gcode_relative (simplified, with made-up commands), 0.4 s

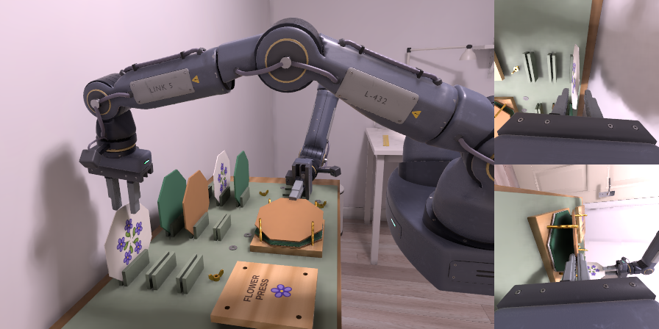R 405 -82 903, 14 96 -24, 0 25 97, 3. L 707 210 990, 13 -16 -98, 99 0 13, 30. Base. Camera 299 776 1252, 25 -93 -28, -97 -24 -5

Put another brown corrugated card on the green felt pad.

T1 G91 G1 X0.0 Y0.4 Z-2.6 A0.0 B0.0 C0.0 S29.9
T2 G91 G1 X-0.1 Y-0.8 Z-0.2 A0.5 B-0.2 C0.0 S0.0
